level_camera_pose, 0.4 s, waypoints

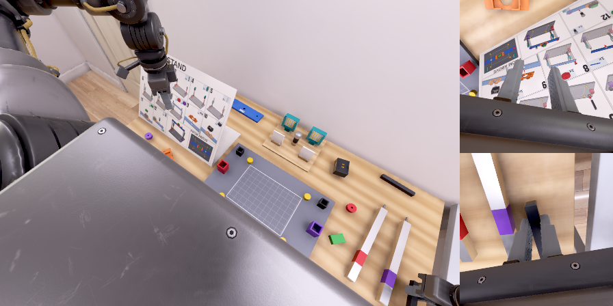R 480 613 -57, 0 100 4, 84 3 -54, 13. L -195 438 455, 0 100 0, -23 0 97, 34. Base. Camera 633, 0 86 51, 100 0 0
R620653236500600504584503446013 L451610364500600500477500597034 B500500500

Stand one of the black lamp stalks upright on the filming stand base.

R603640263488592537594523473000
